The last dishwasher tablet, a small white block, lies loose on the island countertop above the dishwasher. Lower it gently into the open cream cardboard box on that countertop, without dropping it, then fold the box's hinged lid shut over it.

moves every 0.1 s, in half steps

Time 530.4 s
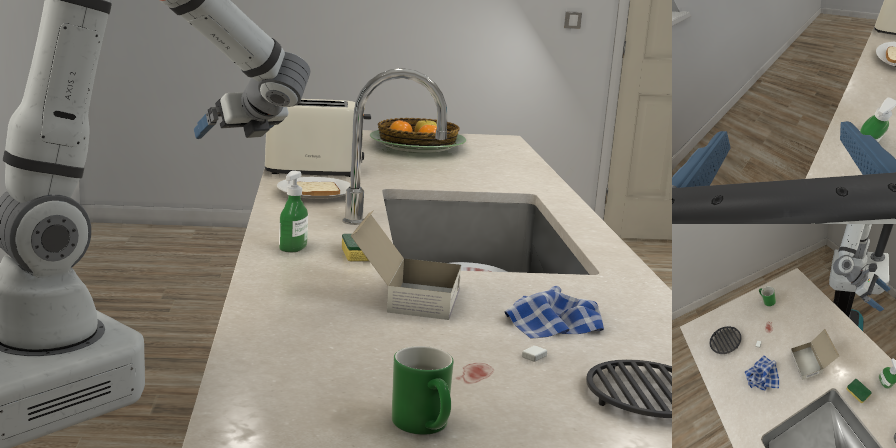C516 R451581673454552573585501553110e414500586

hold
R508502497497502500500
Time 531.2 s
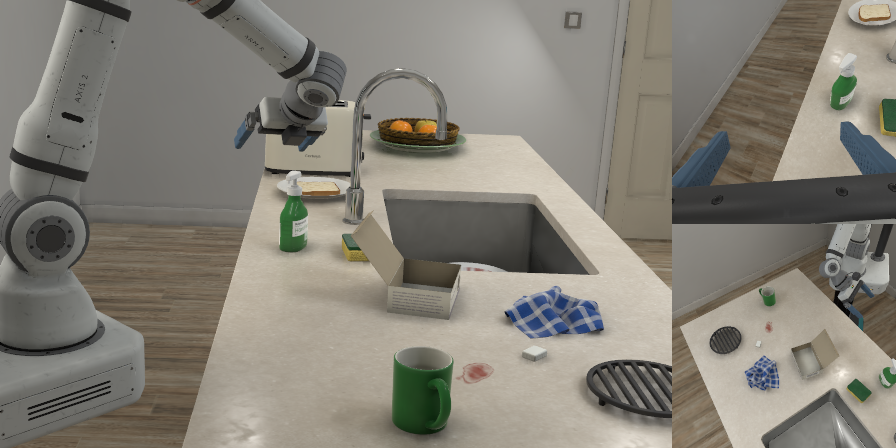C516 R473586666463562569591511539110e423502587

R606524458476522503500
R605524456477522501500
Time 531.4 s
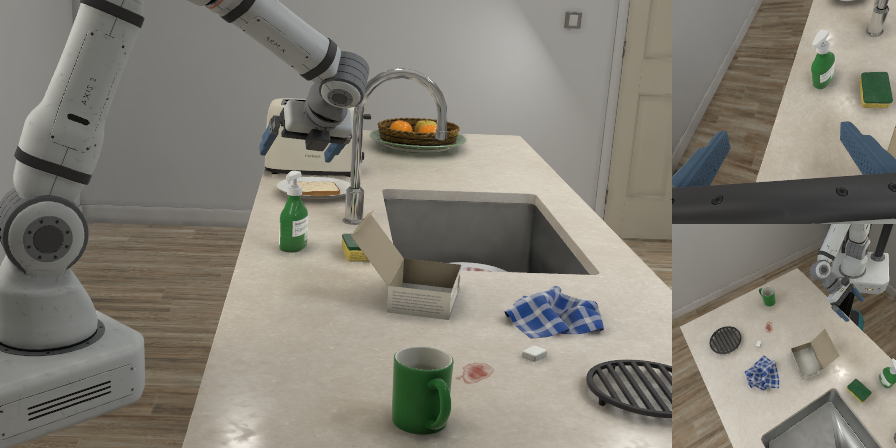C516 R485589661467568566594515530110e428504588

R603524455479524500497
R602524451480524501500
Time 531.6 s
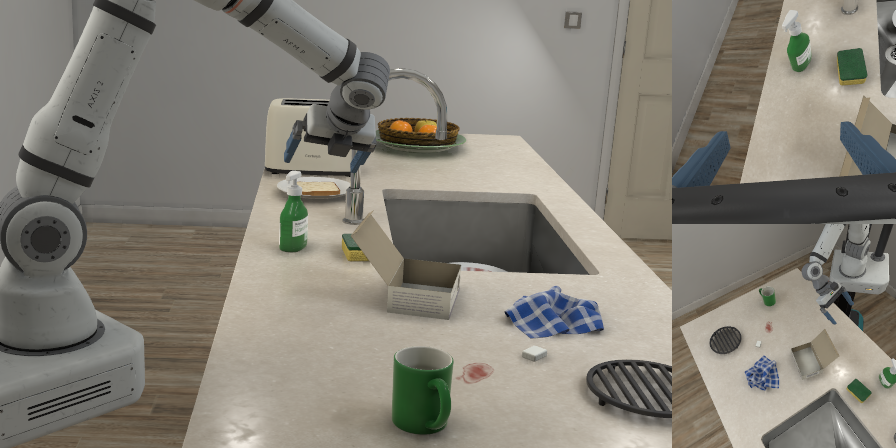C516 R496591656473573563596518521107e434506588

R600524449480524501493
R600524447480524501500
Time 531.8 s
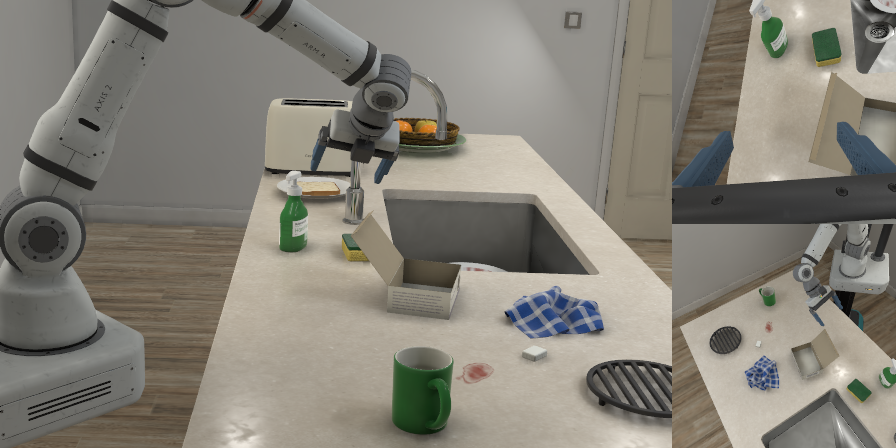C516 R507594650478577560597520511103e439508588

R598524445479526500494
R598526442480526498500
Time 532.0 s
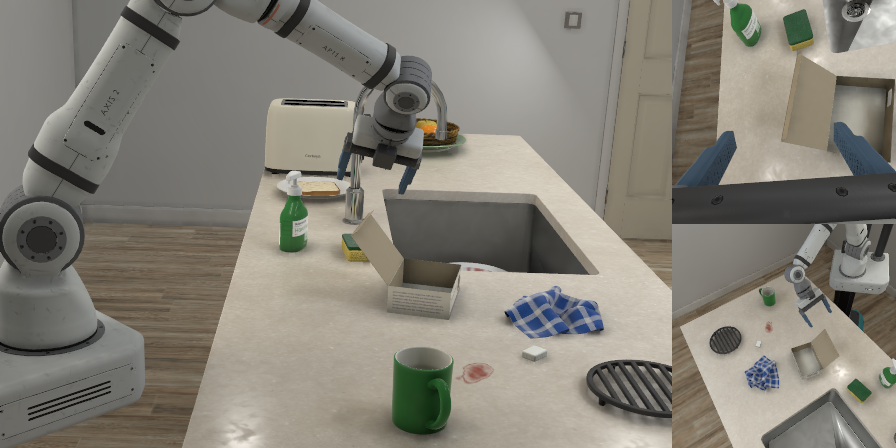C516 R518597644483581556598521500097e445511587

R595526440483526498492
R594526439483526498500
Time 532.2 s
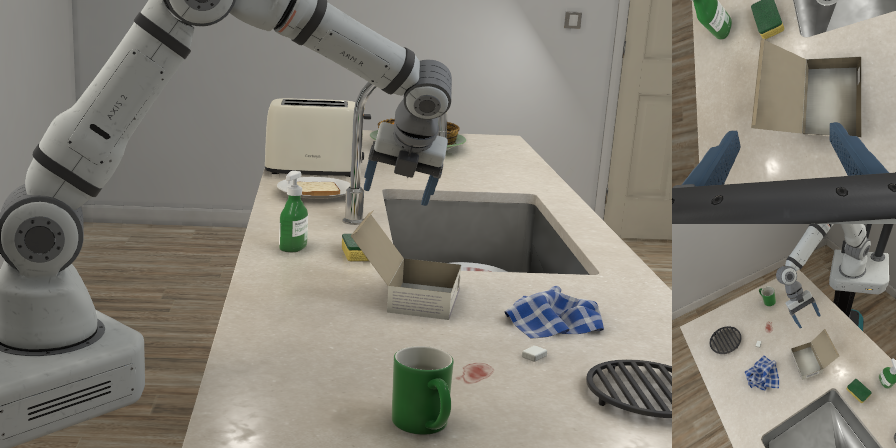C516 R526599639487584553598520492089e450514587

R592526437483528498491
R591528436484528497500
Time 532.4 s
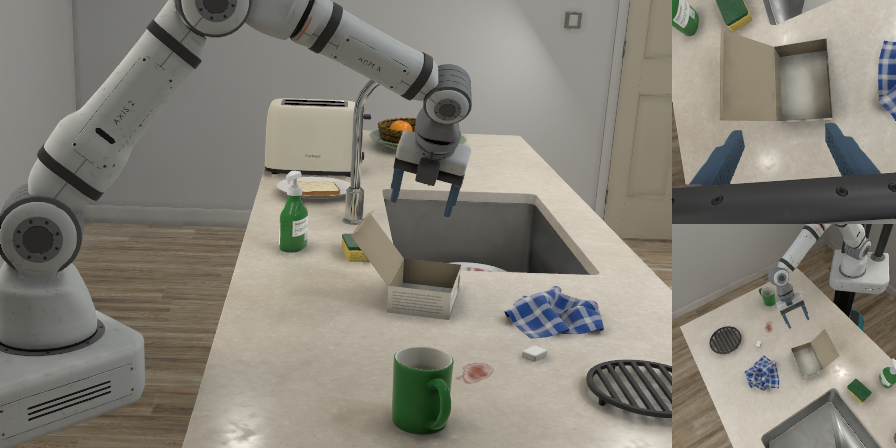C516 R536602633493587549596519481080e455518585

R591530433484528497491
R589530432486528498500
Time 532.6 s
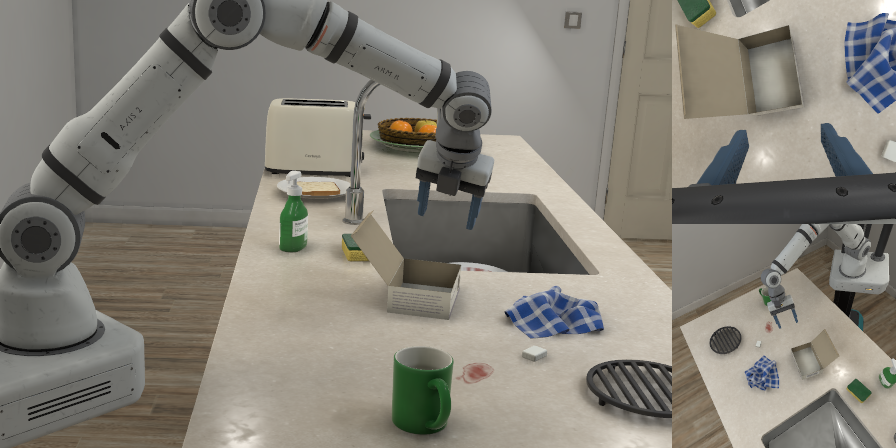C516 R546605625498590544594517470071e460521584

R586532432487528497492
R585536431487528494500
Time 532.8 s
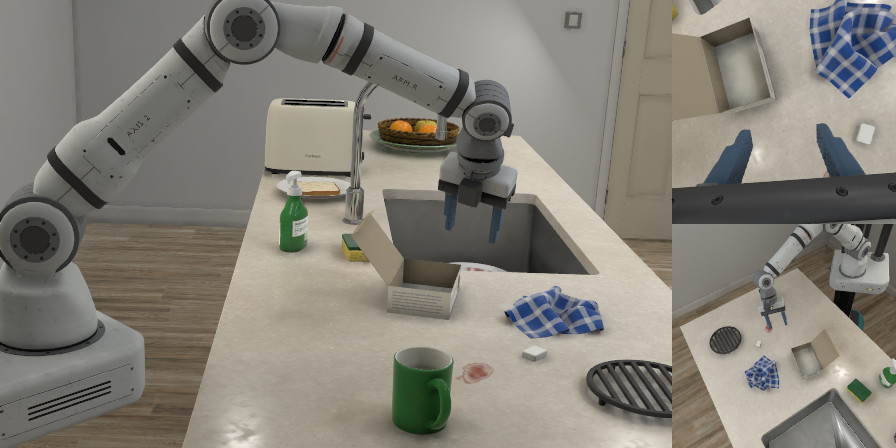C516 R558610616505592538589513457063e466526582

R583540429487528494497
R579546431487528494500
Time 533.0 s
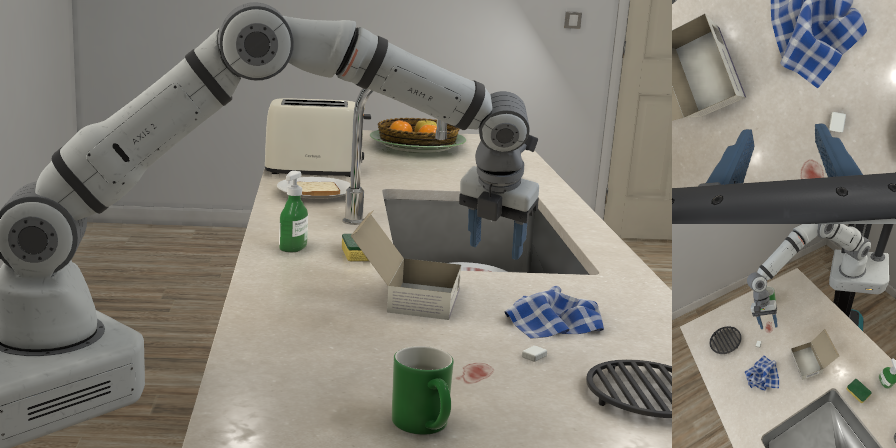C516 R567614608510594533584509447060e471531581

R578552433488528492500
R567558442491528492500
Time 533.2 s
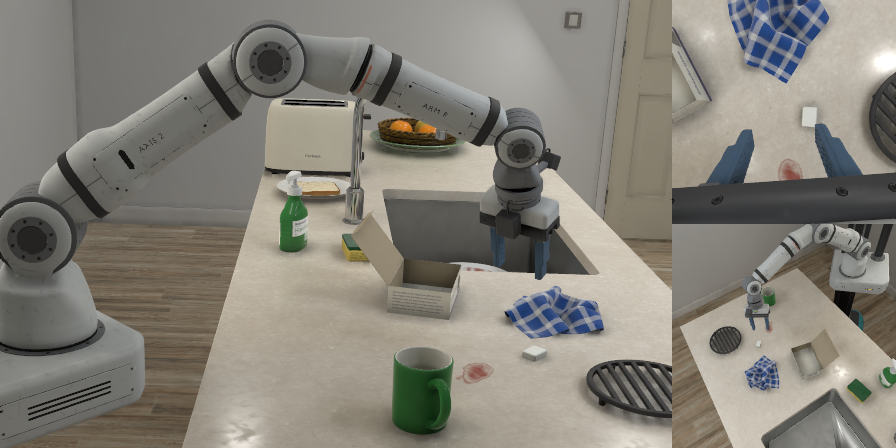C516 R575620601516595528578505438060e475536579

R555564455492526493500
R537558473494518495500
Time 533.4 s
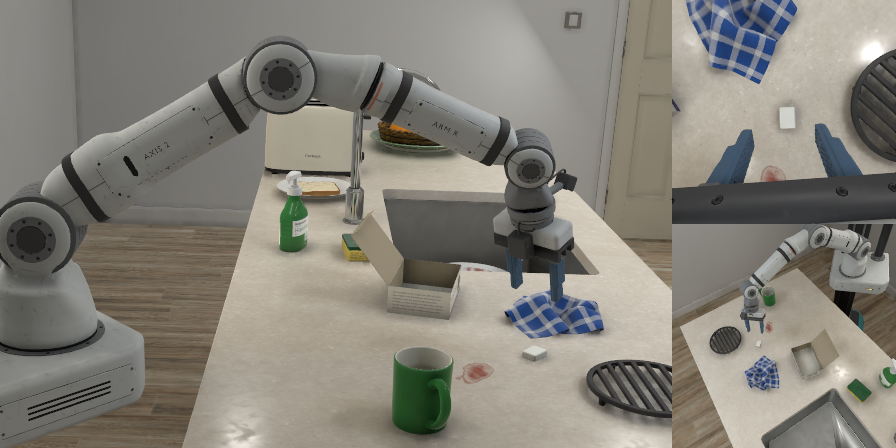C516 R580627597520595524573502431060e479542578

R519544490495508496500
R507524498497504497500
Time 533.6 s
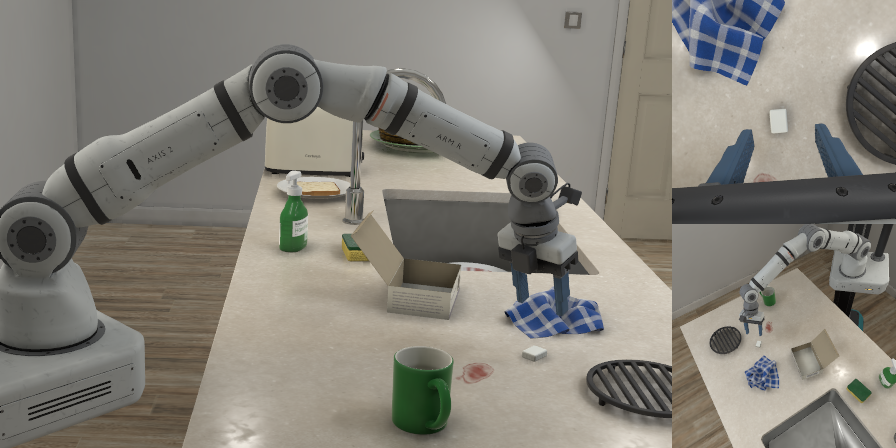C516 R582631596521595522571500430060e481545578

R502508501
hold
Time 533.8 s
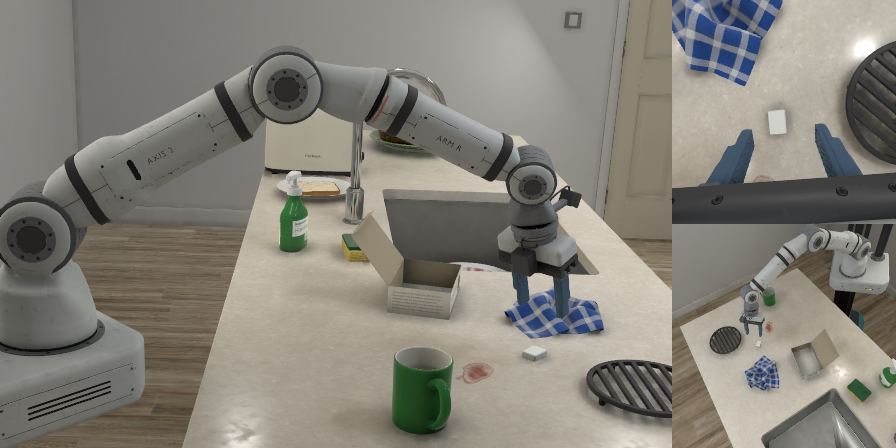C516 R582632596522595522571500429060e481545578

R499500502
hold
R499510502
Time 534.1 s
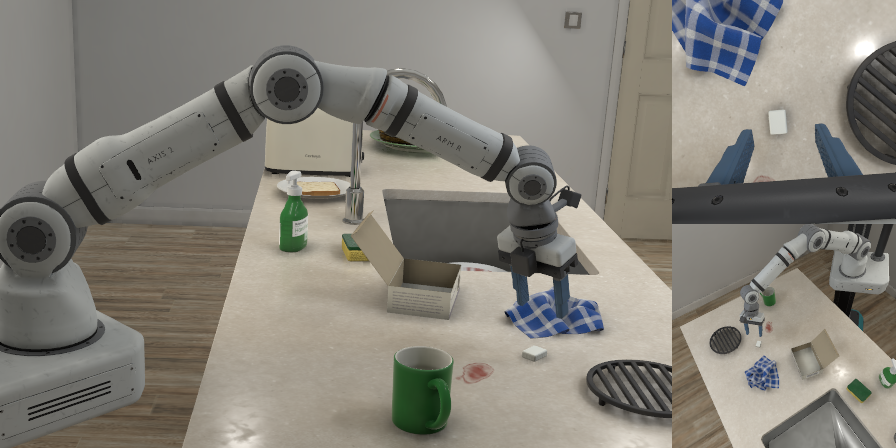C516 R582632596522595521571500429060e481545578

R498526506500500500495
R496548510500498500500
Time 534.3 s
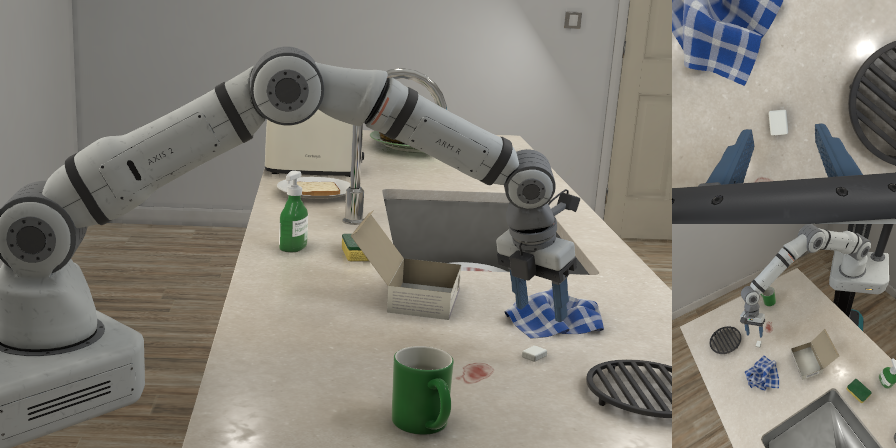C516 R582634597522595522571500429060e482546578

R497566513500498500488
R498568511
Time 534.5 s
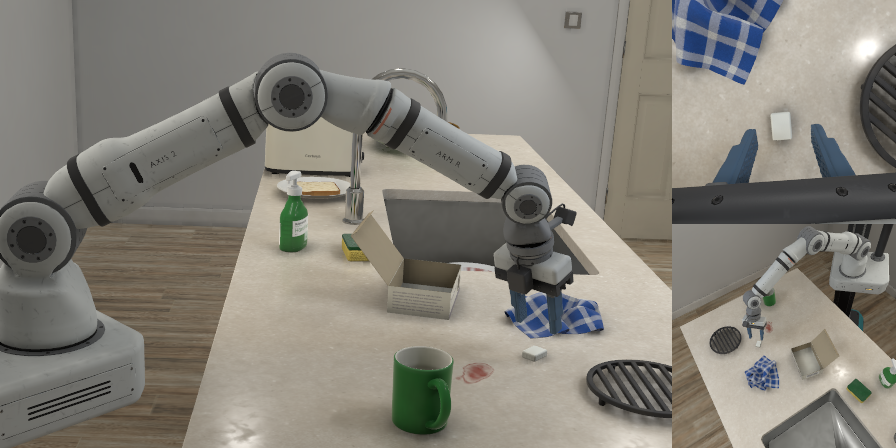C516 R581641598522595522571500430048e483548579

R502560507500500500496
R503542505
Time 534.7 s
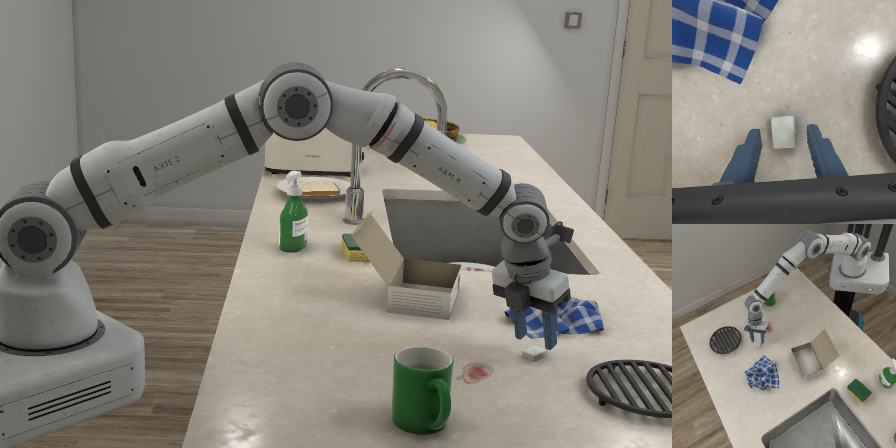C516 R581648599522595522571500430044e485552580

R503528503
R502514501
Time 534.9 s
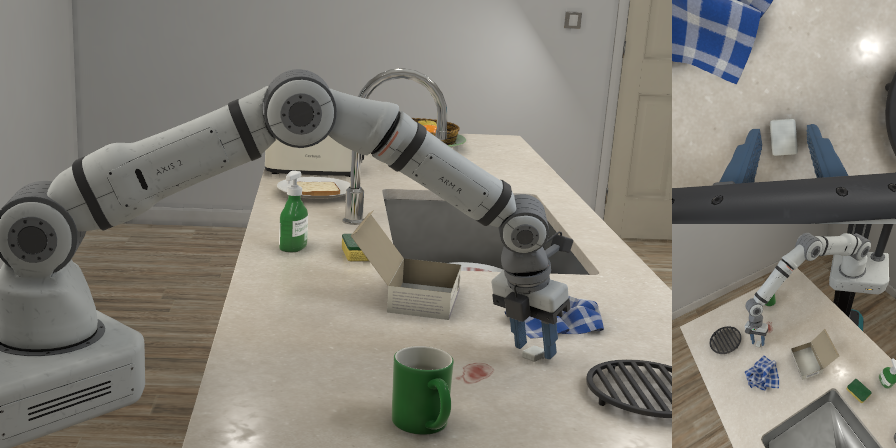C516 R582651600522595522571500430044e486554580

hold
hold
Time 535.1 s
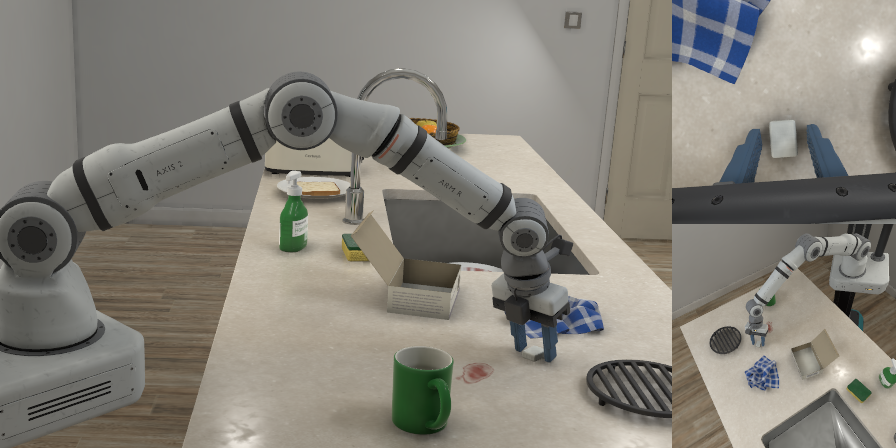C516 R582652600522595522571500430044e486554580

R500498500500500500478
hold
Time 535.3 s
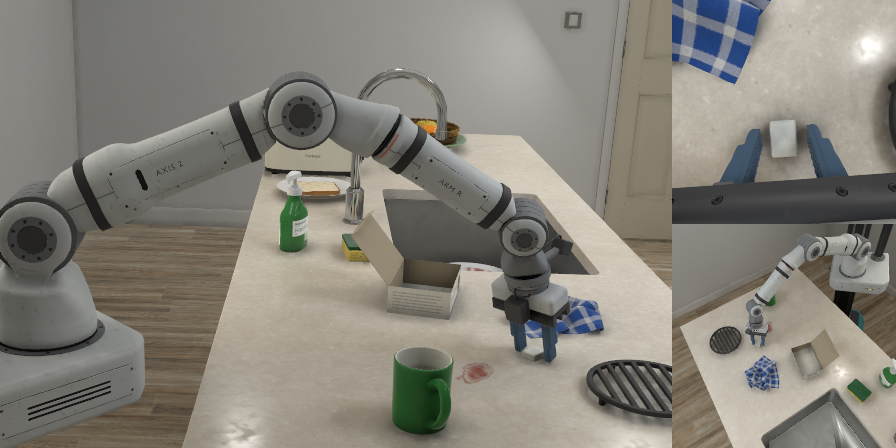C516 R582652600522595522571500430044e486554580

hold
hold
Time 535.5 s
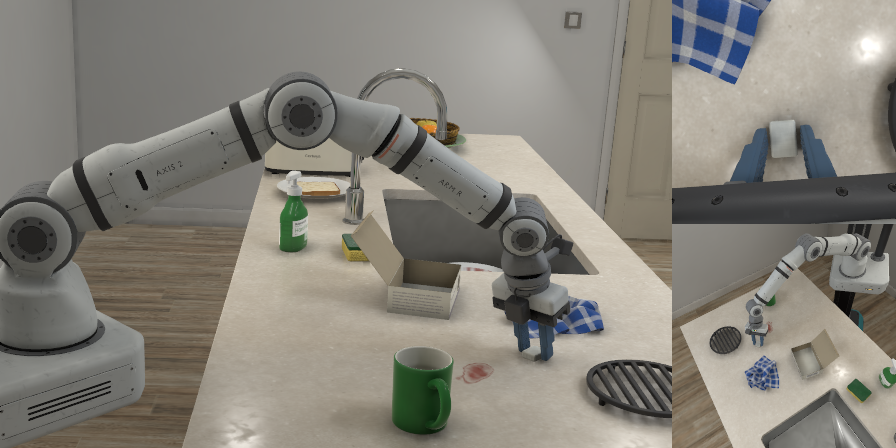C516 R582652600522595522571500430028e486554580

hold
hold
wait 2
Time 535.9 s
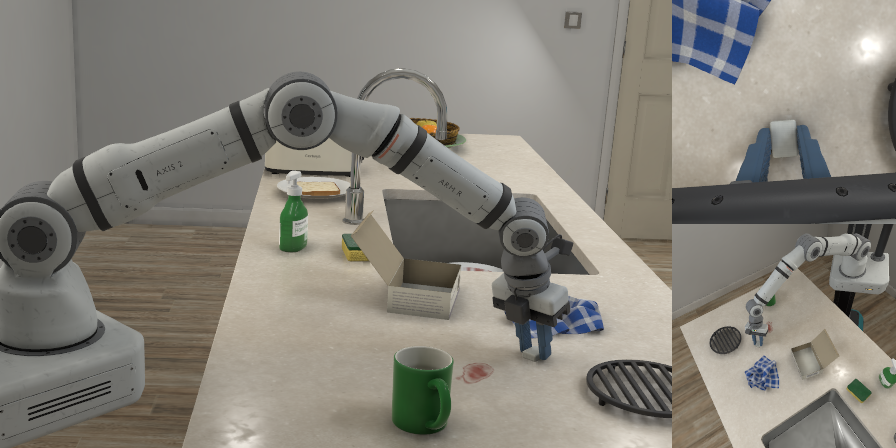C516 R582652600522595522571500430025e486554580

R497482503
R493462508500498500500
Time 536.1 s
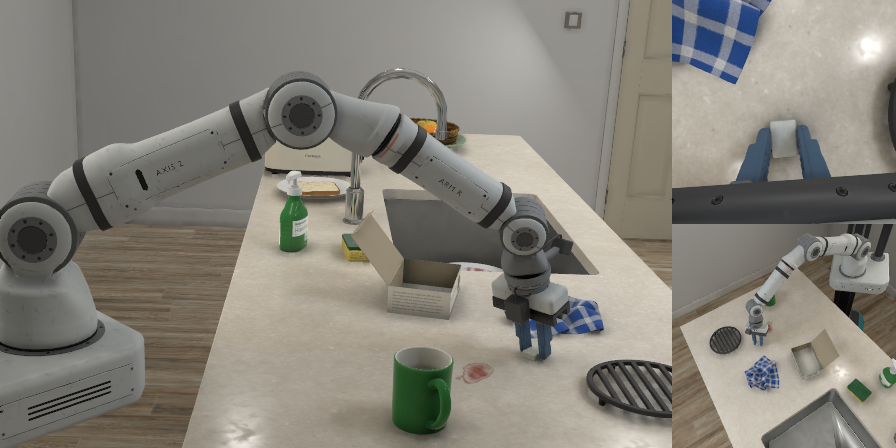C516 R582651600522595522571500430025e486553580

R487438518500496500500
R482424527501494498500
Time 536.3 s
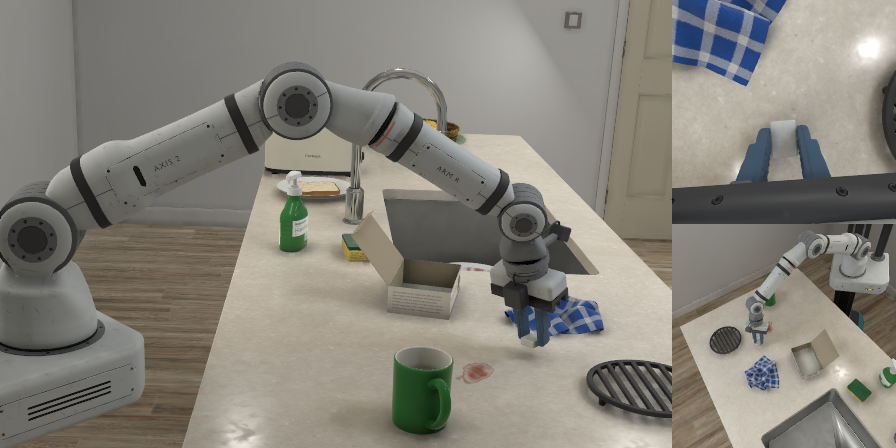C516 R581647601521595522572500431025e484549581

R473420540501488498500
R464426553502484501500
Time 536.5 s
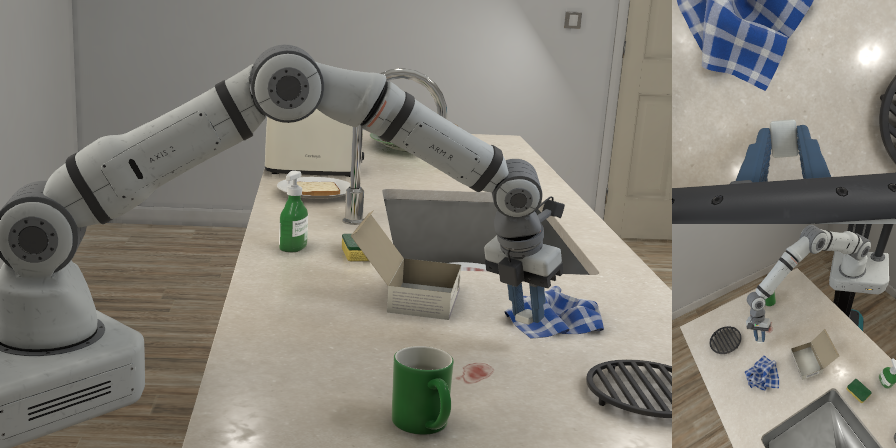C516 R579638604521595523574500433025e480544582

R452448570502478501500
R444472582501474498500
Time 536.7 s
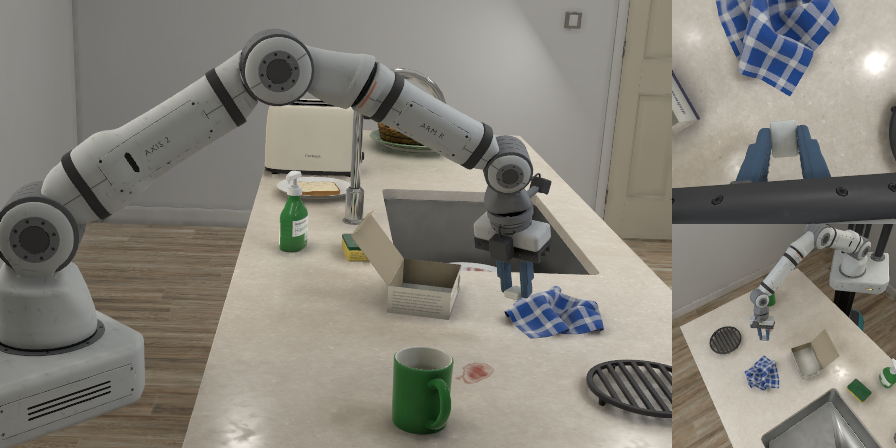C516 R574631611520595525578500438025e476539585

R440488586501472498500
R440494586502470501500
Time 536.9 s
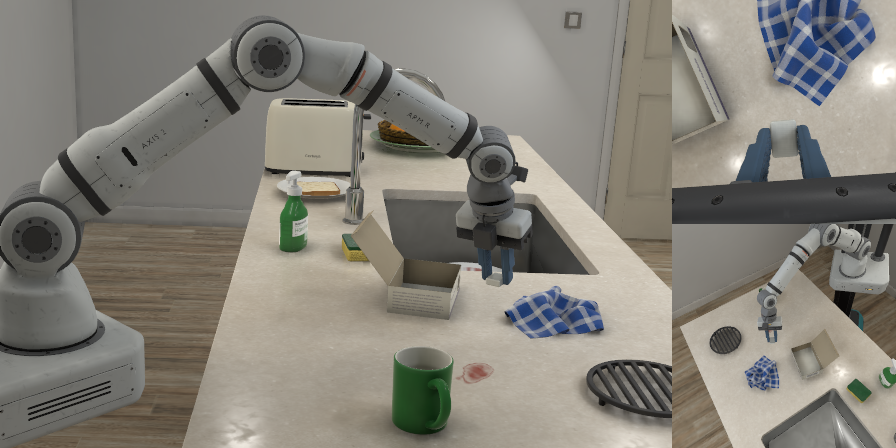C516 R566628622517595528586500448025e473535589

R439496588502470501500
R439498588503470500500
